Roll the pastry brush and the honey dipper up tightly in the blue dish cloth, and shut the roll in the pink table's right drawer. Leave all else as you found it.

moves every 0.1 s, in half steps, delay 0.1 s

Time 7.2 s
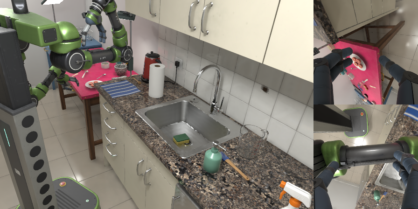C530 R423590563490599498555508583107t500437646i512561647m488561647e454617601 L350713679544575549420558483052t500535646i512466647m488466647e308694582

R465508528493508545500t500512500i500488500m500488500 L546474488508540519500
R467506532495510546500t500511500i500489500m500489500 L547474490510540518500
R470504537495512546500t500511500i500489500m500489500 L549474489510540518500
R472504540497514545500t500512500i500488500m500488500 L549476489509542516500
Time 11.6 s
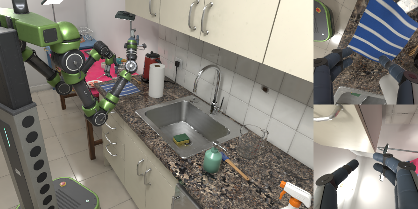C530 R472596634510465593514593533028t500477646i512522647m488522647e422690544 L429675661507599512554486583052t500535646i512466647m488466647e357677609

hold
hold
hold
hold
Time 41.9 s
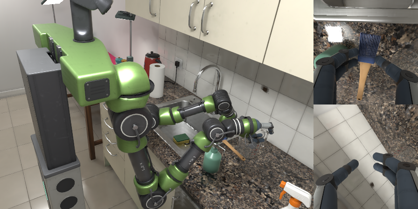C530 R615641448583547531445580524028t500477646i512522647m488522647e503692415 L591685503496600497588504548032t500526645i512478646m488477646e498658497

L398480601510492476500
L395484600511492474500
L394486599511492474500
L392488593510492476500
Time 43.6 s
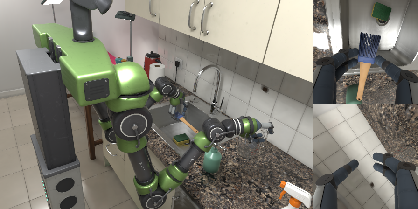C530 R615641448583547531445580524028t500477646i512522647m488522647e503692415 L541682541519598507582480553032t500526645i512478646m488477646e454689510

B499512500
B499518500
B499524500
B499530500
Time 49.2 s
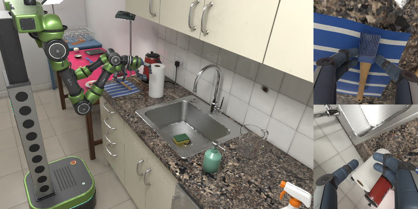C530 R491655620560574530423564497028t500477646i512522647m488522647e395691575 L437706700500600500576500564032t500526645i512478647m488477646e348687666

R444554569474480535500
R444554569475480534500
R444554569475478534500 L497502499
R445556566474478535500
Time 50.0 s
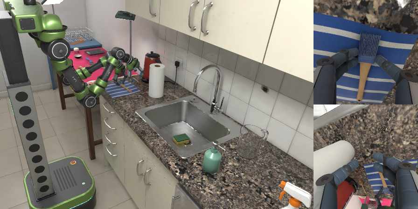C530 R473674642521597514410525464028t500477646i512522647m488522647e400687587 L437710700500600500576500565032t500526645i512478647m488477646e346687665

R452548558478482530500
R460538547481486524500
R473524531
R485512515495496507500
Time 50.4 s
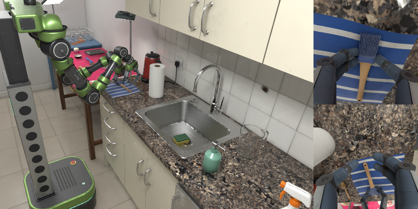C530 R465683652504600502412504453028t500477646i512522647m488522647e402684594 L437710700500600500576500564032t500526645i512478647m488477646e346687665

hold
hold
hold
hold
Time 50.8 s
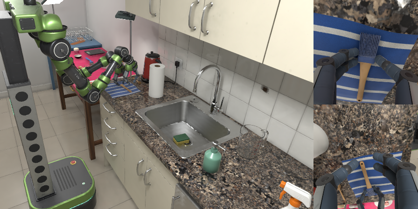C530 R463685654500600500413500451028t500477646i512522647m488522647e403683596 L436710700500600500576500565032t500526645i512478647m488477646e346687665

hold
L499498498
R499498498 L501498497
hold
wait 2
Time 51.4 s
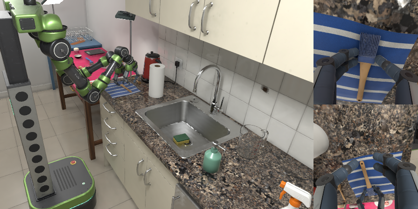C530 R463684654500600500413500451028t500477646i512522647m488522647e403683596 L437710700500600500576500564032t500526645i512478647m488477646e347687665

Lt500494499i500505499m500505499
Lt500498500i500502500m500502500
Lt500501500i500499500m500499500
Lt500502500i500498500m500498500
Lt500503500i500496500m500496500
Lt500504500i500495500m500495500
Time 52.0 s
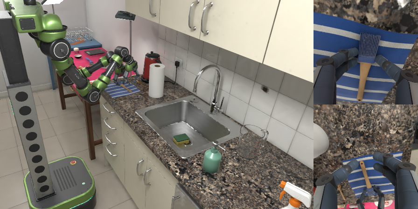C530 R463684654500600500413500451028t500477646i512522647m488522647e403683596 L437710700500600500576500564035t500528645i512477647m488476646e347687665

Lt500506500i500491500m500493500
Lt500503500
Lt500502500
hold
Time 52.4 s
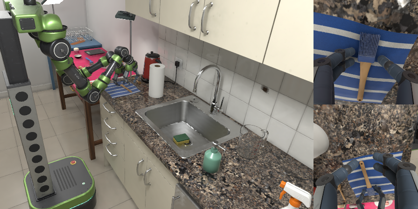C530 R463684654500600500413500451028t500477646i512522647m488522647e403683596 L437710700500600500576500564046t500533645i512470647m488470647e347687665

Lm500499500
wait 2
R500502516 L498480501t500495500i500506499m500505500
R502508538502498499500 L496462505500498500500
R505514572503498496500 L487442523500496500500
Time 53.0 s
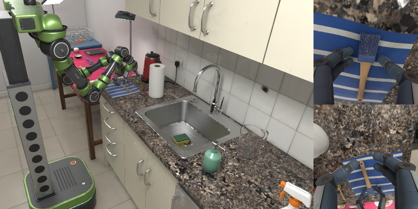C530 R463685654500600500413500451028t500477646i512522647m488522647e403683596 L437710700500600500576500564047t500533645i512468647m488468647e347687665

R507522601503498494500 L476436547500492500500t500495500i500505500m500505500
R508524623505498493500 L461448578500488500500t500498500i500501500m500502500
R508526632505498493500 L448464606500486500500t500494498i500504499m500504499
R509526637505498493500 L441476621500484500500t500499500i500501500m500501500
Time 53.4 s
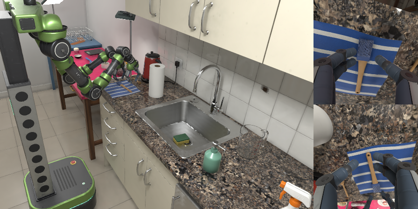C530 R465688668503600501413503450028t500477646i512522647m488522647e404680602 L434701706500600500574500567035t500527645i512474646m488474647e349686668

R509528637504500491500 L439482622500482500500t500496499i500503499m500503499
R510528638506500490500 L447486604500484500500t500501500i500500501m500500501
R510528636507498492500 L460490577501488502500t500497500i500502500m500503500
R510526636507498492500 L475492546t500500501i500499500m500500501
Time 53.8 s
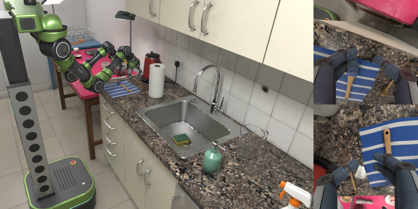C530 R467692690507600503414507450028t500477646i512522647m488522647e405673613 L425698726500600499567500574031t500524644i512476646m488476646e348685675

R511524628507498492500 Lt500497499i500502499m500503499
R507520605 Lt500502500i500500501m500499500
R505514579506498494500 Lt500502501i500500501
R503508546 L499498498t500503501
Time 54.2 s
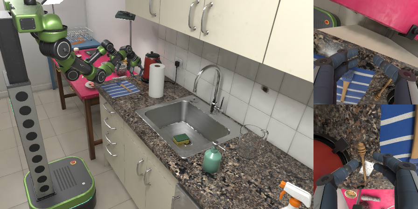C530 R470697712510599505415512449028t500477646i512522647m488522647e407661625 L422697732500600499565501576028t500522644i512477646m488478646e348684678

hold
hold
hold
hold
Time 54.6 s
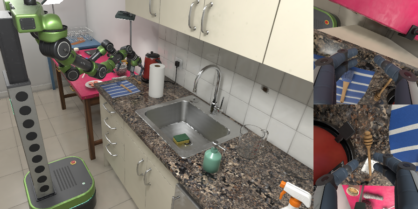C530 R470698718512599507415514449028t500477646i512522647m488522647e408657629 L422697732500600500565501576032t500525645i512476647m488476646e348684678

hold
hold
hold
R500498496 L500498496
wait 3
R497526495
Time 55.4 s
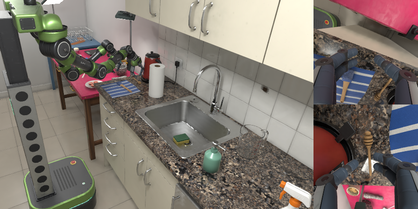C530 R470698718512599507415514449028t500477646i512522647m488522647e408657629 L422697732500600500565501576032t500525645i512476647m488476646e348684678

R496550493
R495562491
R498554492
R500542496
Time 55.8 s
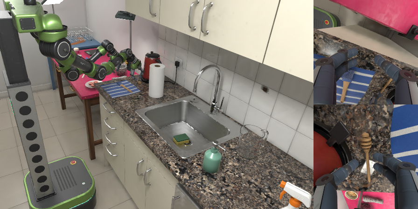C530 R470705717512599507415514449028t500477646i512522647m488522647e408659628 L422697732500600500565501576032t500525645i512476647m488476646e348684678

R500534496
R498522496
hold
hold
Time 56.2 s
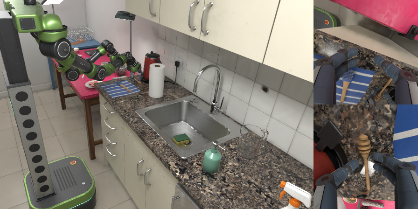C530 R470710717512599507415514449028t500477646i512522646m488522646e407659627 L422697731500600500565501576032t500525645i512476647m488476646e348684678

hold
hold
Rt500505500i500496500m500496500
hold
Rt500505500
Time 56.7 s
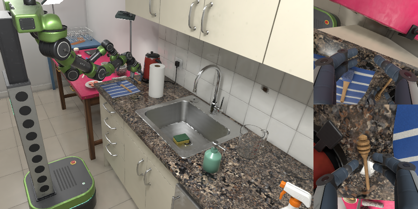C530 R470710717512599507415514449024t500479646i512520646m488520646e407659627 L422697731500600500565501576032t500525645i512476647m488476646e348684678

Rt500505500i500496501m500496501
Rt500505500
Rt500505500i500496501m500496501
Rt500505500i500495500m500495500
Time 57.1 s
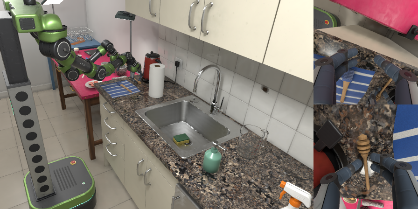C530 R470710717512599507415514449014t500485646i512516647m488516647e407659627 L422697731500600500565501576032t500525645i512476647m488476646e348684678

Rt500505500i500495500m500495500
Rt500505500i500495500m500495500
Rt500505500i500495500m500495500
Rt500502499i500499500m500499500
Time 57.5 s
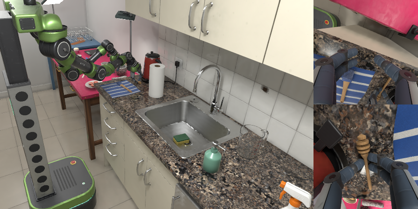C530 R470711717512599507415514449005t500489646i512511647m488512647e407659627 L422697732500600500565501576032t500525645i512476647m488476646e348684678

Rt500505497i500497498m500497498
Rt500506497i500497498m500497498
Rt500507497i500496498m500495498
hold
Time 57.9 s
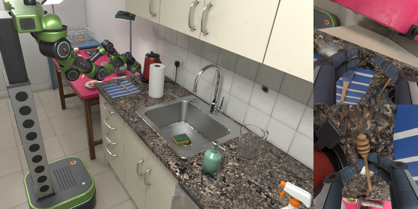C530 R470711717512599507415514449004t500490645i512511646m488511646e407659627 L422697732500600500565501576032t500525645i512476647m488476646e348684678

Rt500506498
hold
hold
R498494496
R497486495
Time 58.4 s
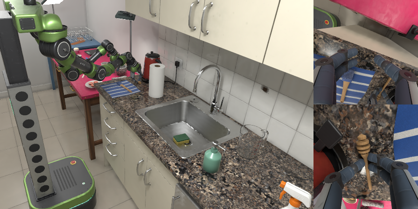C530 R470711717512599508415514449004t500490645i512511646m488511646e407659627 L422697732500600500565501576032t500525645i512476647m488476646e348684678

R491472491
R481456485
R466444471t500505498i500496499
R453440455498502501500t500504499m500496499
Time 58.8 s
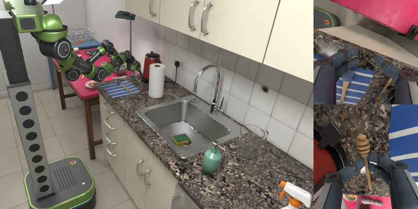C530 R468707716512599508415514449004t500490645i512511646m488511646e407661626 L423697732500600500565501576032t500525645i512476647m488476646e348684678

R451450431496504505500
R454466411493504508500t500505498
R460480394493506513500m500495498
R463488386492506514500t500506497
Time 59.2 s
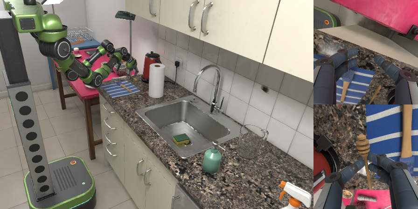C530 R460699706510599506414511450004t500490646i512511646m488511647e402668621 L422697732500600500565501576032t500525645i512476647m488476646e348684678

R464494383492506514500
R459498383492506514500i500495498
R450510393
R444520405495504507500 L499498498
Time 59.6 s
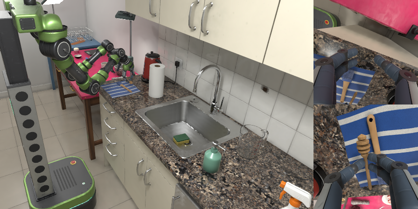C530 R454698687503600502412503453003t500490645i512511646m488511647e399677610 L423697731500600500565501576032t500525645i512476647m488476646e348684678

R444526423
R452524442
R468516463t500505499i500496499
Rt500504499i500497499m500496499
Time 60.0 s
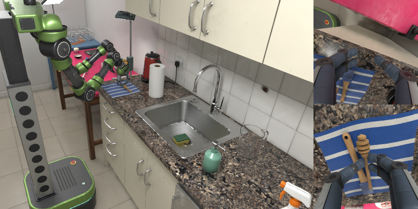C530 R445702675501600500411501454003t500490645i512511646m488511647e393684600 L422697731500600500565501576032t500525645i512476647m488476646e348684678

hold
hold
hold
hold
hold
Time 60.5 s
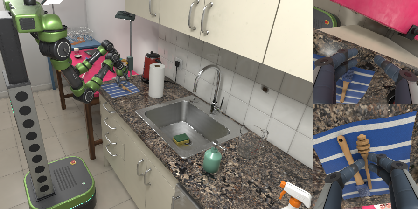C530 R444703674500600500411500454004t500490646i512511647m488511647e392685598 L423697732500600500565501576032t500525645i512476647m488476646e348684678

R499510498500496500500
R499520498500492500500
R499532498500488500500
R499534498500490500500
R499530498
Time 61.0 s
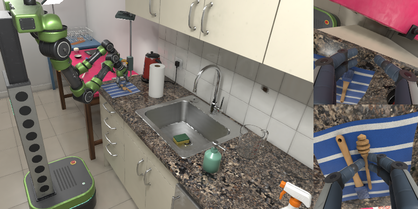C530 R444705674500600500413500451004t500490646i512511647m488511647e391686597 L423697732500600500565501576032t500525645i512476647m488476646e348684678

R499524498500496500500
hold
R499508498
hold
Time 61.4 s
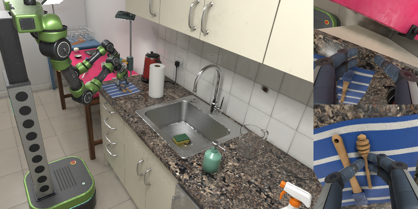C530 R444710674500600500414500448004t500490646i512511647m488511647e391687595 L423697732500600500565501576032t500525645i512476647m488476646e348684678

hold
hold
Rt500503499i500498500m500497499
Rt500501500i500499500m500499500
Rt500499500i500501500m500501500
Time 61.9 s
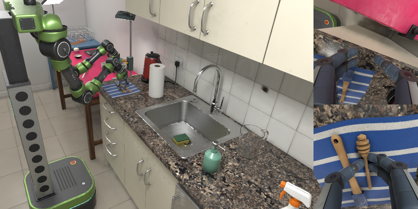C530 R444710674500600500414500448004t500490646i512511647m488511647e390687595 L423697732500600500565501576032t500525645i512476647m488476646e348684678

Rt500498500i500502500m500502500
Rt500497500i500504500m500504500
Rt500495500i500505500m500505500
Rt500494500i500503500m500503500
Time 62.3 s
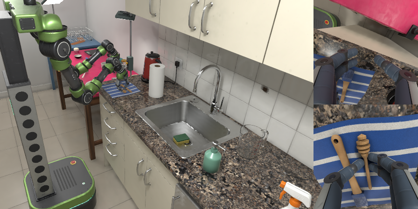C530 R444710674500600500414500448008t500488646i512513647m488513647e390687595 L423697732500600500565501576032t500525645i512476647m488476646e348684678

hold
Rt500498500
hold
Rt500500499
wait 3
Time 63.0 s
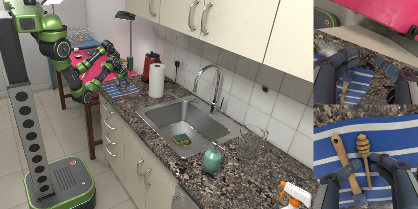C530 R444710674500600500414500448016t500483645i512516647m488516647e390687595 L423697732500600500565501576032t500525645i512476647m488476646e348684678

hold
R499484498t500492500i500508499m500508499 L509500491502502499500
R502468499 L521504484502506499500
R513452502i500507500m500507500 L540508469500512500500
R529448507500498500500 L558512457500518500500
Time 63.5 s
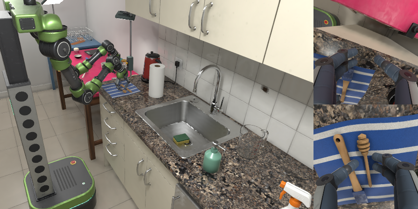C530 R444708675500600500414500448028t500476645i512522646m488522646e391687596 L424697730500600500567500575032t500525645i512476647m488476646e348684677

R557460517500496500500 L573516446500524500500
R582478526500494500500 L582520442500526500500
R599494530500494500500 L584520441499526498500
R603504530502494499500 L578518443499524498500
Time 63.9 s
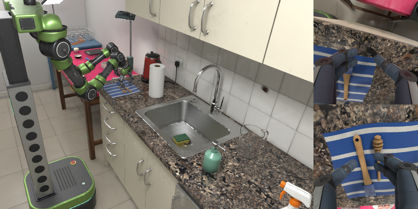C530 R454702677500600499416500446032t500475645i512524647m488524647e396683601 L436700722499600500576500565032t500525645i512476647m488476646e353683676

R587506525502494499500 L564514454499520498500
R564504517 L545508466499514498500
R537502509 L525504479
hold
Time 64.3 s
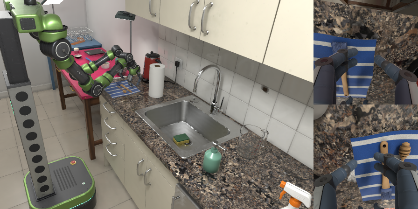C530 R468703682500600500417500444032t500475645i512524647m488524647e404678606 L446703715500600500582501557032t500525645i512476647m488476646e358680674

hold
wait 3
R497498499
hold
L498498501
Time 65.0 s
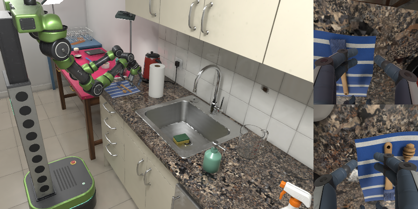C530 R469703682500600500417500444032t500475645i512524647m488524647e406677607 L447703714500600499582500557032t500525645i512476647m488476646e358680674

R497498499
hold
hold
R493518495499500503500 L494520497499500503500
R489538492497500504500 L492538493498500505500
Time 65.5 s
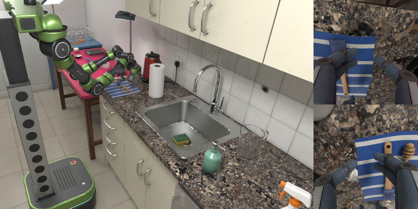C530 R469703682500600500417500444032t500475645i512524647m488524647e405677607 L447703715500600499582500557032t500525645i512476647m488476646e358680674

R489548492496500505500 L492548493
R493542495 L494540494
R495526496 L496526497
hold
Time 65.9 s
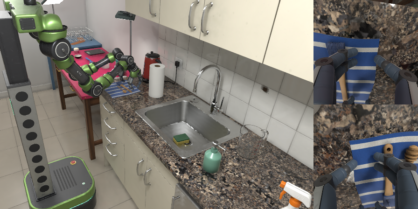C530 R468709681498600498417498444032t500475645i512524647m488524647e405678606 L446709714498600498582503557032t500525645i512476647m488476646e357681673

L497504499
hold
R499504498
hold
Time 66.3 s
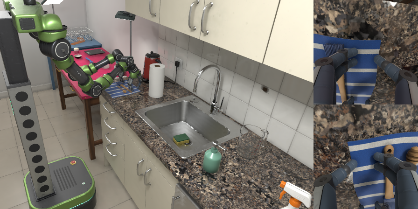C530 R467711681498600498417498444032t500475645i512524647m488524647e404678605 L446711714498600499582502557032t500525645i512476647m488476646e357681673

Rt500504501i500495500m500494500 Lt500496500i500505500m500504500
hold
Ri500495500 Li500506500m500504500
Rt500505500i500494500m500494500 Lt500496500i500506499m500505500
Rt500505500i500495500m500494500 Lt500496501i500506500
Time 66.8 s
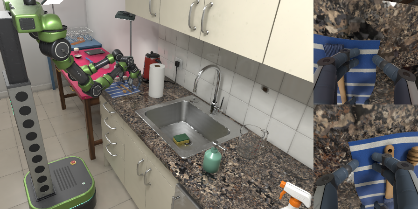C530 R467711681499600499417498444024t500478646i512520647m488519647e404678605 L446711714498600499582502557025t500522645i512480647m488480646e356681673

Rt500505500i500494500m500494500 Li500505500m500504500
Rt500505500i500494500m500494500 Lt500496500i500505500m500505500
Rt500505500i500494500m500494500 Lt500495500i500505500
Rt500505500i500494500m500494500 Lt500495500i500505500m500505500
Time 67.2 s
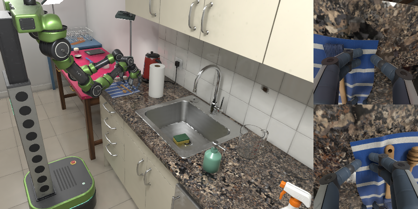C530 R467711681499600499417498444012t500484645i512514647m488512647e404678605 L446711714498600499582502557015t500518645i512486647m488484646e356681673

Ri500494500m500494500 Lt500496500i500505500m500505500
Rt500504501i500494500m500494500 Lt500496500i500505500m500505500
Rt500504501i500494500m500494500 Lt500496500i500505500m500505500
Rt500505500i500494499m500494499 Lt500496501i500505500m500505500
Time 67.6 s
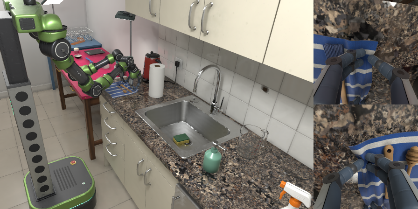C530 R467711681498600498417498444001t500488645i512507647m488507647e404678605 L446711714498600499582502557004t500512645i512492647m488490647e356681673

Rt500506500i500494500 Lt500496501i500506500m500505500
Rt500506499i500496499m500496499 Lt500496500i500506500m500505500
Rt500504498i500496498m500496498 Lt500495500m500506500
Rt500508496i500492496m500492497 Lt500494500m500506500
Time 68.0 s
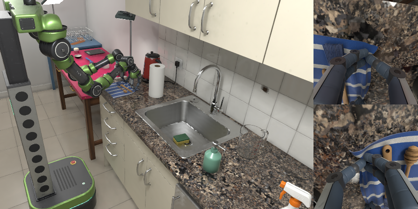C530 R467710681498600498417498444000t500492646i512504648m488503647e404678605 L446711714498600499582502557000t500508646i512497647m488494647e357681673

Rt500509496i500491496m500491496
Lt500496498i500504498m500504498
Lt500492496i500507497m500507497
Rt500509496 Lt500490495i500509496m500509496
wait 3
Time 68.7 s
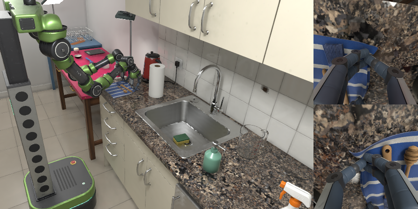C530 R467711681498600498417498444000t500492646i512503647m488502647e404678605 L446711714498600499582502557000t500505646i512498647m488498647e357681673

R494490494503500496500 L494490497503500496500
R491478491507500492500 L489476492505500493500
R487466489509500488500 L485464490509500488500
R484460488511500487500 L484460488508500486500
R487470489 L488470491
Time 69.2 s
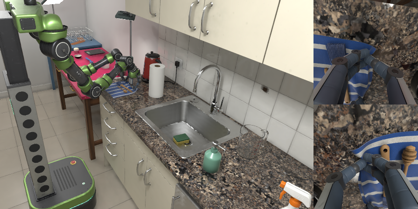C530 R467708681502600501417502444000t500493646i512503647m488500646e402680603 L445708713501600501582498557000t500505646i512499647m488498647e355683672

L494482494503500494500
R497494499501500497500
Lt500500499i500497499m500498499
hold
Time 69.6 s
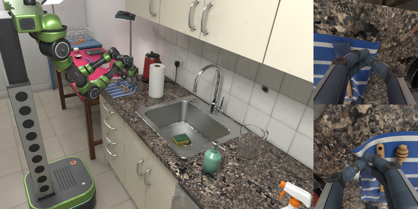C530 R465705680506600504417507444000t500493646i512503647m488500646e401681602 L444704712506600504582493556000t500505646i512499647m488498647e352684671

Li500498499
L496498497t500498499i500501499m500501499
Lt500497499i500502499m500502499
hold
